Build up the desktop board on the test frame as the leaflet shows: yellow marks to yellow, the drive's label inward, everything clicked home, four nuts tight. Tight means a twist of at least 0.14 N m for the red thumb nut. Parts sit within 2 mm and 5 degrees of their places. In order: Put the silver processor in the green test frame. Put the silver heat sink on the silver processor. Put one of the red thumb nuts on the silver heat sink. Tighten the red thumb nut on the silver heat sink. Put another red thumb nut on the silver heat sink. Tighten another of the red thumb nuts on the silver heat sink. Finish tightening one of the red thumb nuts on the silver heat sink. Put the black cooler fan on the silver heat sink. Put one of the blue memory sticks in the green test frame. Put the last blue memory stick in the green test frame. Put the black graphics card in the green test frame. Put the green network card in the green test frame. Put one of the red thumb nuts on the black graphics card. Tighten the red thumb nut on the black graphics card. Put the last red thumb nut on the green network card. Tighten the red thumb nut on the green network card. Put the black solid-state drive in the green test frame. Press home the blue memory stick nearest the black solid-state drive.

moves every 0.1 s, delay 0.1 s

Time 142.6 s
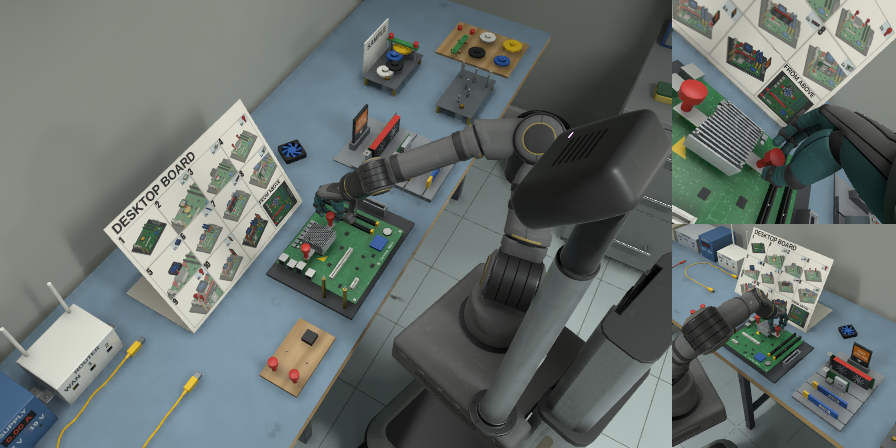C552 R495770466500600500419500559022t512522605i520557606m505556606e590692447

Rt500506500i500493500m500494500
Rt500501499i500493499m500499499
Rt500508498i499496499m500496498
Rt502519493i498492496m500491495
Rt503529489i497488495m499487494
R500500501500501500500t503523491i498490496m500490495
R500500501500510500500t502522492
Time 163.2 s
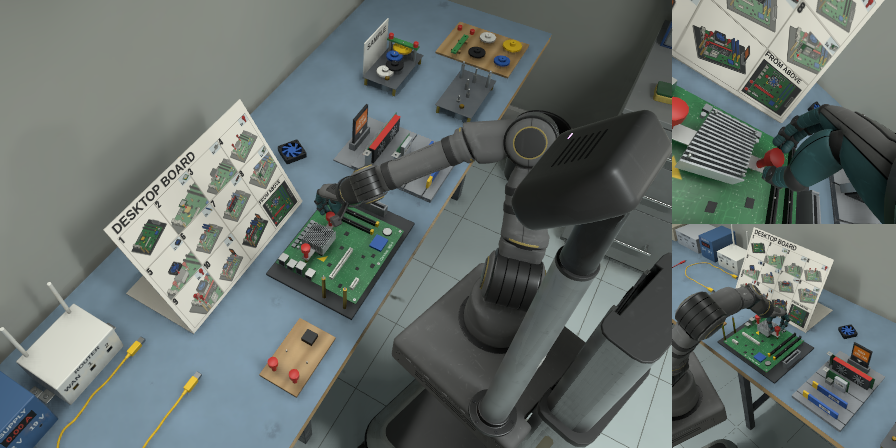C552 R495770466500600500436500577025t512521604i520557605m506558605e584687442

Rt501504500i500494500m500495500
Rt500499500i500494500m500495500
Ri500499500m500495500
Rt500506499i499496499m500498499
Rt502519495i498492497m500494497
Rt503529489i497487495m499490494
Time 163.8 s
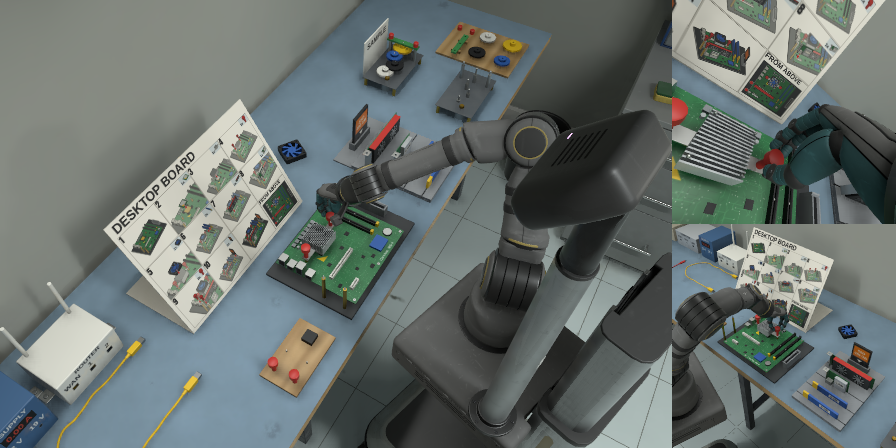C552 R495770466499600500435500576016t512523605i521551606m505552606e584687442

Rt503525490
R500500501500501500500t503526489i497486494m499488494
R500500501500509499500t503528488i497484494m500487494
R500500501500519499500m500486494
R500500501500526500500
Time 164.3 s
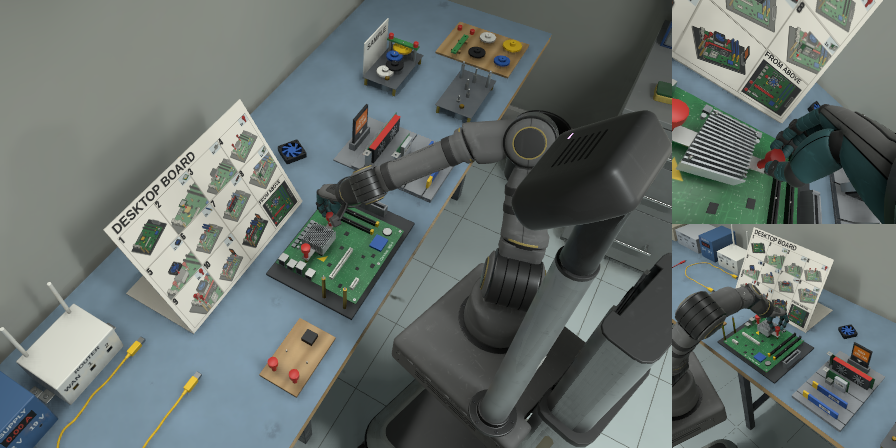C552 R495770466500600500438500579013t512526604i520550606m505552605e584687442

R501500501500530500500t504528487
R501500501500531500500
R501500501500532500500
R502500501500532500500t509528488i498486494m499485493
R502500501500532500500
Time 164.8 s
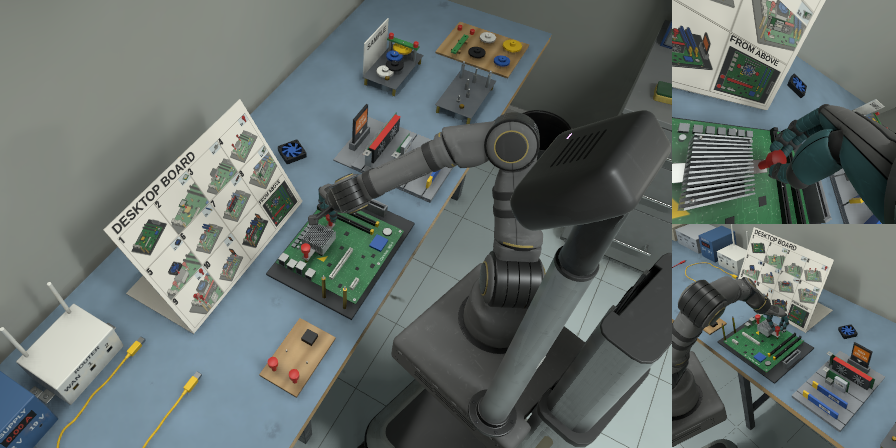C552 R495770466500600500473500596012t506526604i519548605m505553605e575686440

R503500501500532499500t513528487m499484492
R502499501500532499500
R502499501500533499500
R502499501500531500500t516527488
R503499501500523500500
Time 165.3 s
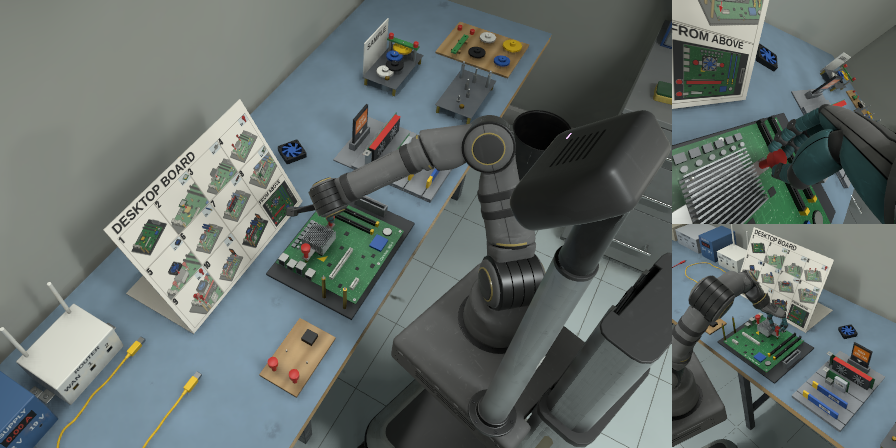C552 R494770466500600500514500599009t504528603i521546605m503553605e566689441

R503499500500514500500
R503499500t518528488
hold
hold
Rt519527487i496488494m502483491
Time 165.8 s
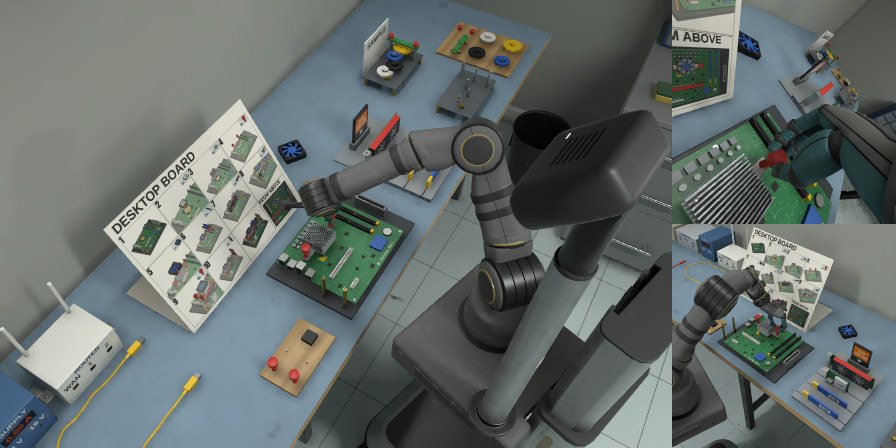C552 R495770466499600500530500596009t505528603i521546605m503553605e562691442

Rt514521492i497490496m501487494
R503499501500500499500t505507498i498497498m500495498
R502499501500499500500t499500500i499500500m498499500
Rt499499500i499501500m499501500
Rt500498500i500502500m499501500
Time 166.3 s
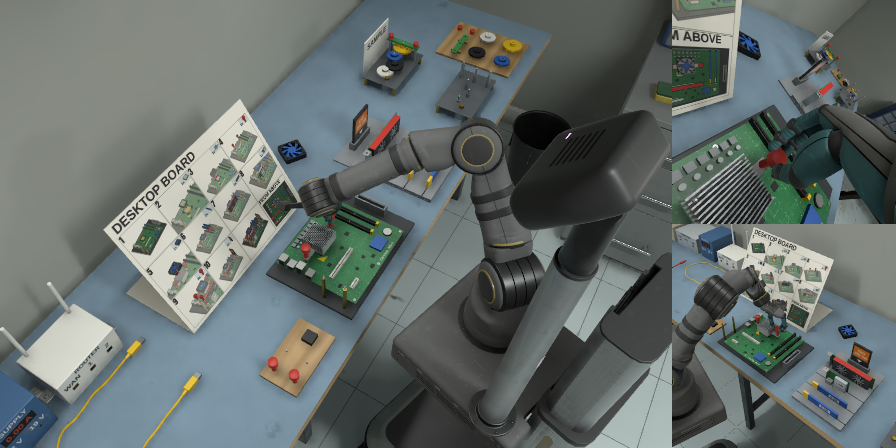C552 R495770466500600500529500596012t504527603i522548605m504555606e561691442

Rt501498500i500502500m499502500
Rt502495500i500506500m499505500
Rt505494501i499510500m501505500
Rt506495501i498510500m502503500
Rt505498501i498505500m502500500
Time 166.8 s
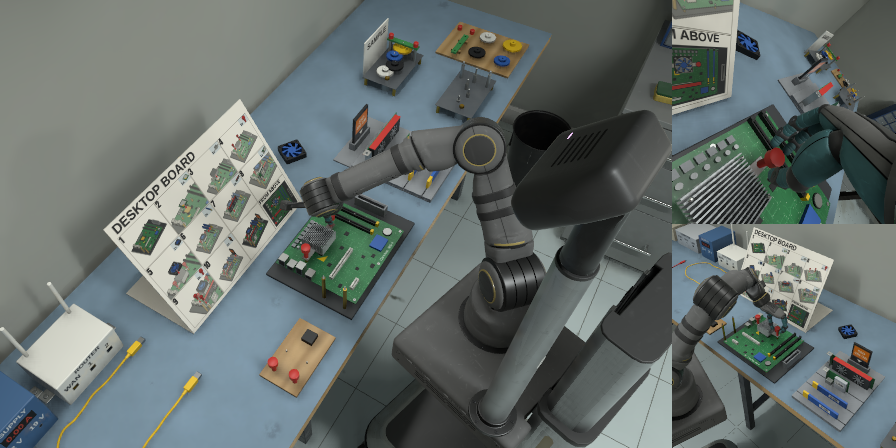C552 R495770466500600500529500596024t507521604i522556605m503560606e562691442

R500499501t504500500i499501500
R500491501
R500482499500498500500t502499500m501500499
R496475493500489500500
R491474484500477500500
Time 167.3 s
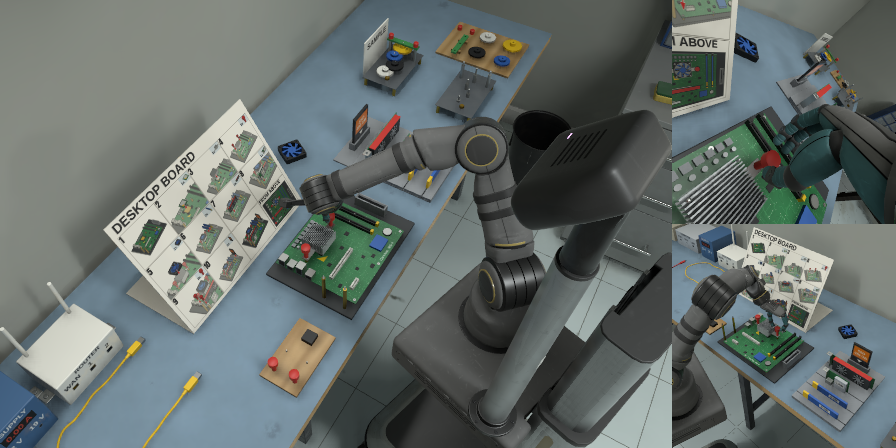C552 R495767466499600500528500596027t512520604i520559605m505559605e563690442

R485482476500465499500
R482493469500456499500
R479502466500451500500
R479506464500448500500
R478509464499447500500e515503510
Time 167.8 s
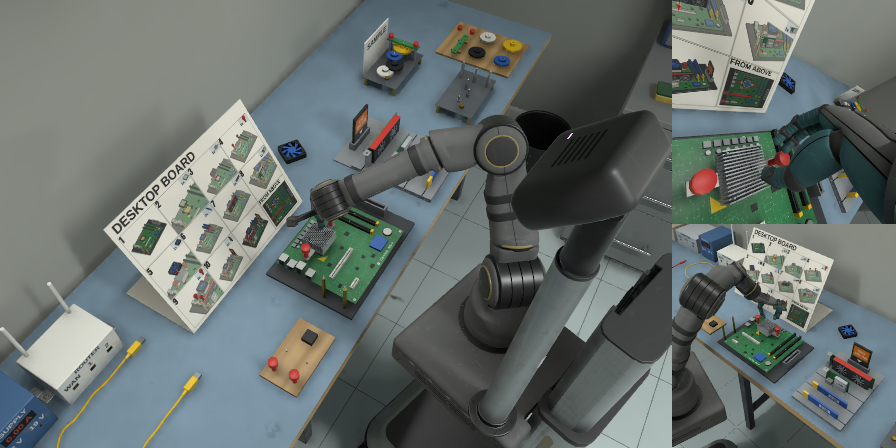C552 R489762456500600500479500598028t513519604i520559605m506559605e569685438

R479511465499449500500e512508516
R484517472499460500500e505510518
R489521481500473501500
R495518490500485501500
hold
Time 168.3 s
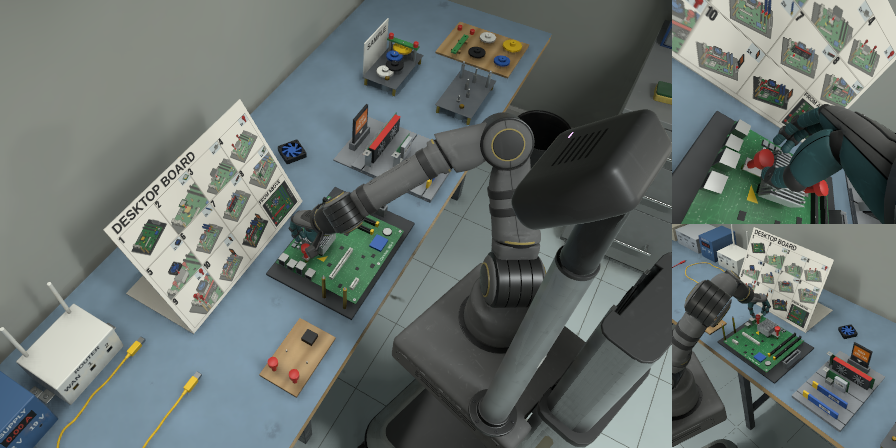C552 R482768445500600500431500572028t513519604i520559605m506559605e572687442

R500505499
hold
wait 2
R499500500
Rt500506499i499497500m500498500
Rt500502500i500498500
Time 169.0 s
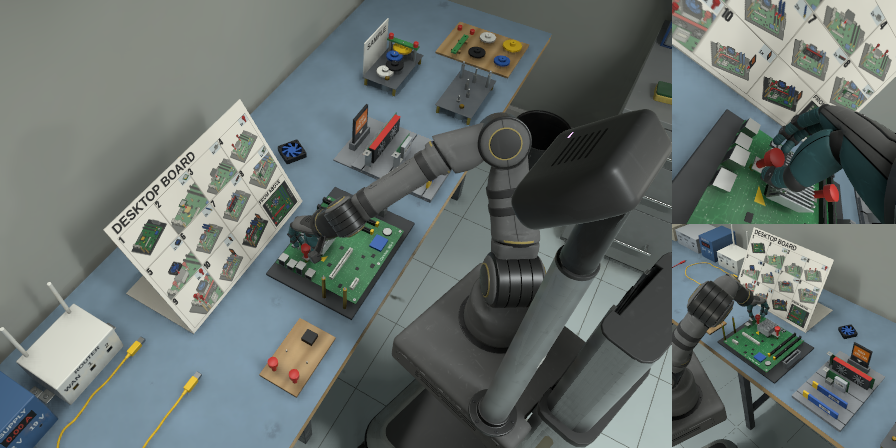C552 R482770444500600500428500569028t513519604i520559605m506559605e571688443

Rt500504500i500495500m500496500
R500499500t500503500i500495500m500496500
Rt500504500i500495500m500496500
Rt500499500i500495500m500496500
Ri500495500m500496500
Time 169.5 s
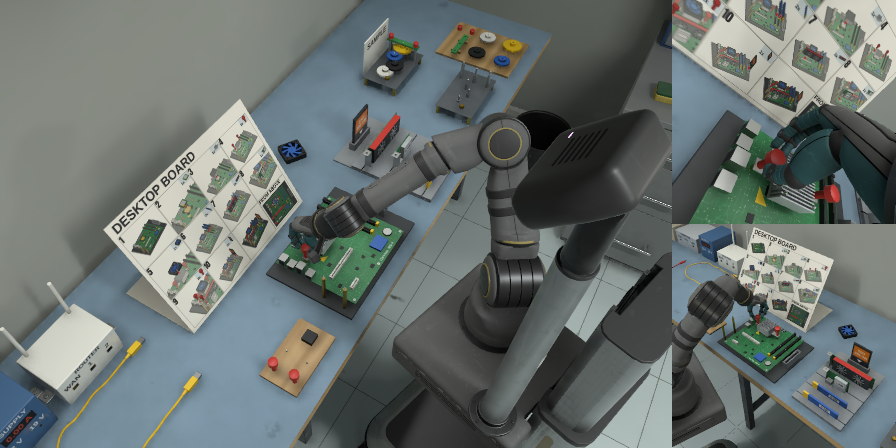C552 R482770444500600500428500569018t513523604i520553605m506554605e571688443

Ri500495500m500500501
Rt500504499i499498499m500499499
Rt501515496i498494497m499494497
Rt502522493i498490496m499490496
hold
R501500501500502500500
R500500501500509500500m500491496
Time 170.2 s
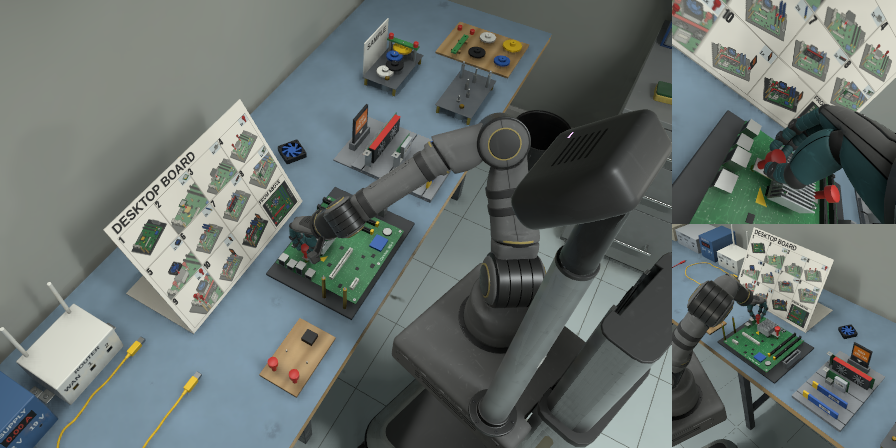C552 R482770444500600500428500569013t513525604i520549605m505552605e571688443

R500500501500518500500
R500500501499526500500
R501500501500530500500
R501499501500531500500t504520493i498491496m499490496
R501499501500532500500t506523491i497490495m499488494
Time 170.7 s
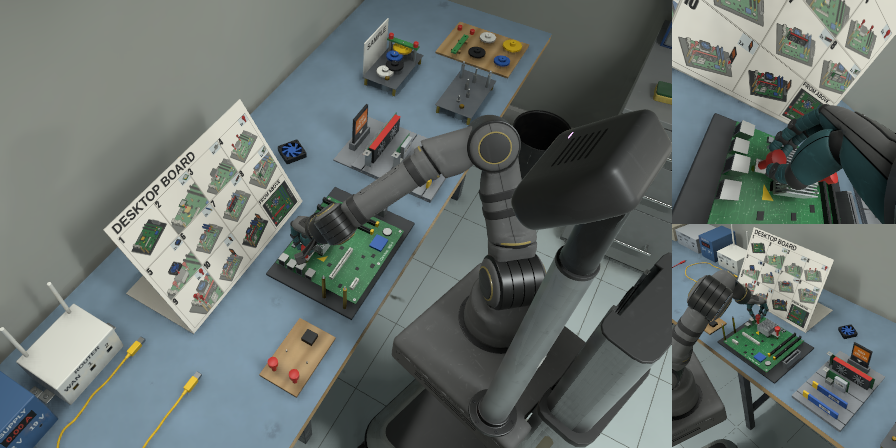C552 R481770443500600500449500586013t510525604i521548605m506552605e566688441

R501499501500532500500t507526490i497489495m499486494
R501499501500532500500t508527489i497488495m499486493
R502499501500532500500t510526489e475515503
R502499501500532500500t511526489m499485493e475528517
R502499500500532500500e474544531
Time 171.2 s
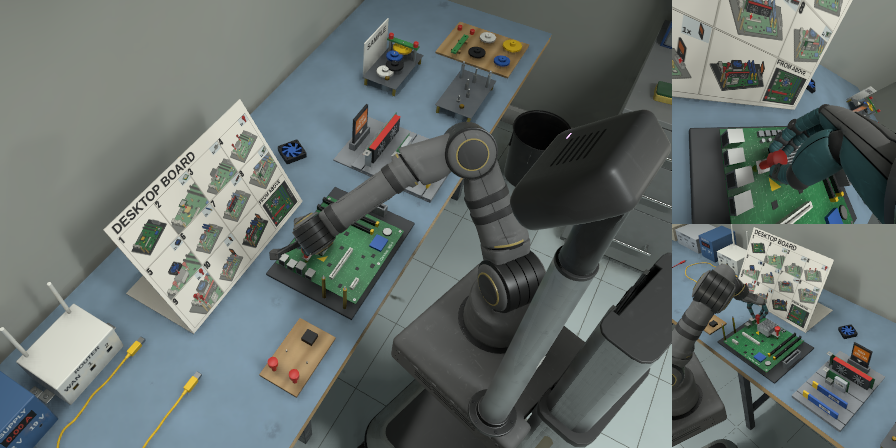C552 R481770444499600500488500599011t506526603i520547604m504553605e557690439

R502499501500530500500e474560540
R502499501500523500500t513525489m501484492e480553533
hold
hold
Rt515525489
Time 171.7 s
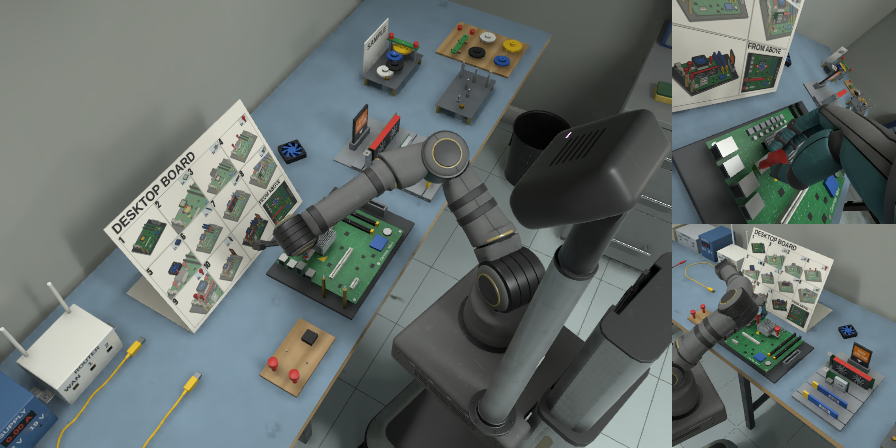C552 R481770444499600500519500598010t506527603i521546604m505553605e549707451

hold
hold
R502499500499499500500t512520493i497491496m499487494
R502499500499495500500t504507499i499497499m500495499
R502499500500480500500t500499500i500501500m500501500
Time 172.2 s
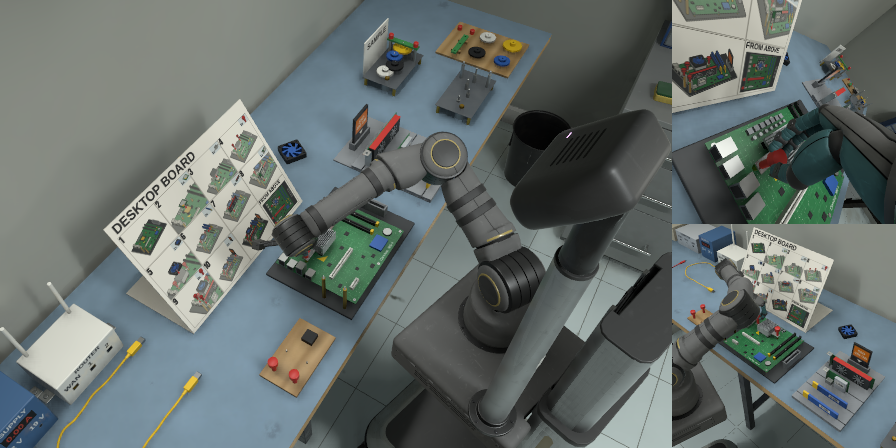C552 R481770444499600500520500598011t507527603i521547604m505553605e548709451

R502499500500463500500t500499500
R502500501500449500500t500498500i500502500m500502500e540495518
R501500501500441500500i500502500m500502500
R501499501500438500500t501496500i500507500m500505500e553505523
R501499500500440500500t504496500i499509500m500503499
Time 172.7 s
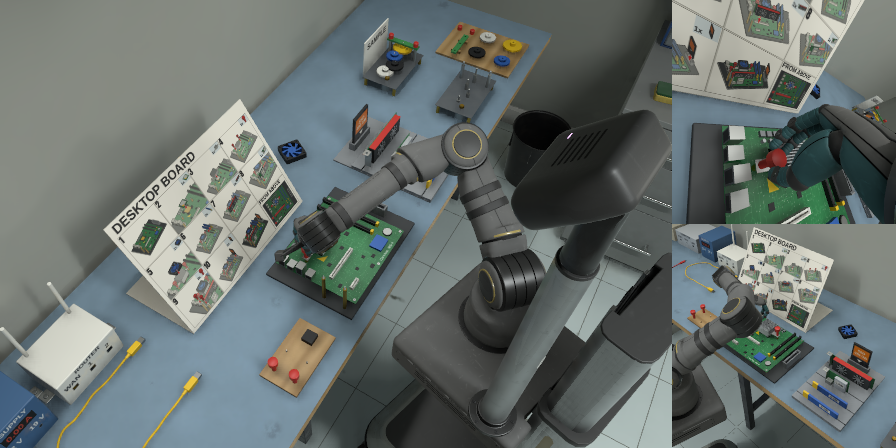C552 R481771444500600499468501595017t506523604i522550605m505556606e558707456

R501498500500455501500t506496500
R500498500501472501500t505499501
R500498500m500499500
Rt501502501i499498501m500498501
Rt501505500i499496500m500496500
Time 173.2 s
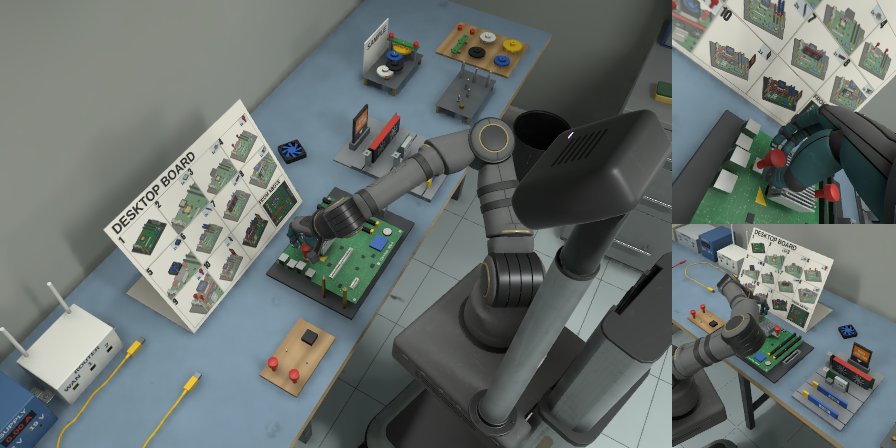C552 R482770444500600500428500570026t512520604i521558605m505558605e572709461

Rt500506500i499496500m500495500
Ri500495500m500495500
Rt500499500i500496500m500495500
Rt500499500i500496500m500495500
Ri500495500m501500500
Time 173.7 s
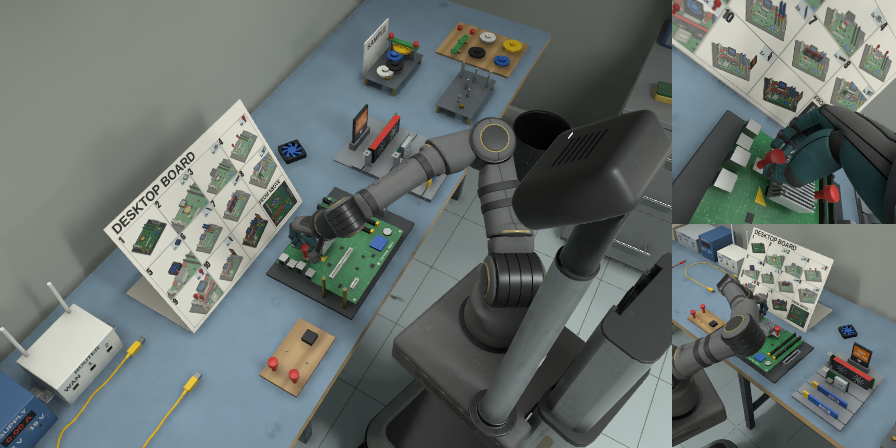C552 R482770444500600500428500569017t512523605i520552605m505553606e572709461

Ri500495500
Rt500503499i500499500m500498499
Rt501514496i499496498m499492497
Rt502522493i498492496m499488495
Rt502522493i498490496m499488495
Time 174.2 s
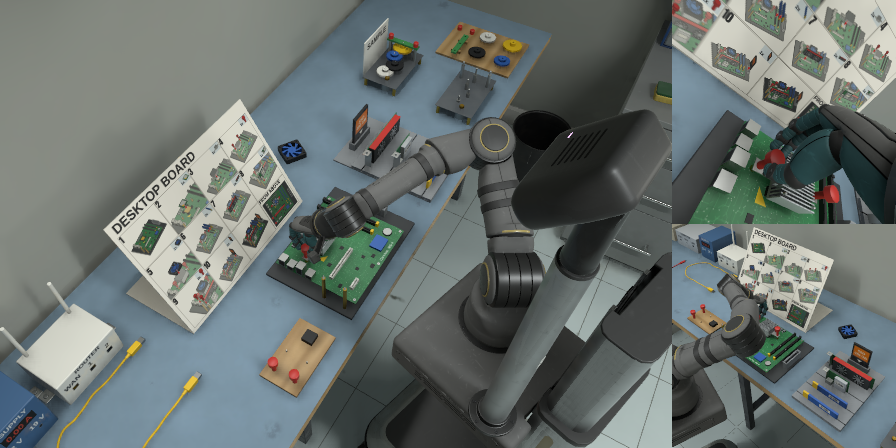C552 R482770444500600500428500569014t513524604i520550605m505552605e572709461

R500499501499502500500
R500499501499510500500t502520493
R500500501500519500500e484497495
R500500501500526500500
R501500501500530500500t504523491i498490496m500488494
R501499501500531500500t505526490i498489496m500486493
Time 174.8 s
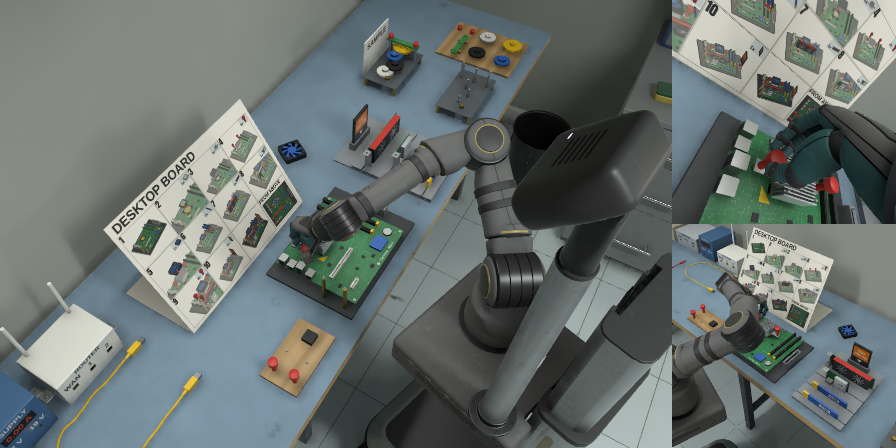C552 R481770444500600500439500579013t511525604i520549605m504551606e569708460

R501499500500532500500t507528488i497488495m500485492
R501499500500532500500m500484492e472499489
R501499500500532500500i497489495
R501499501500532500500t511527488m498482491
R502499500500532500500
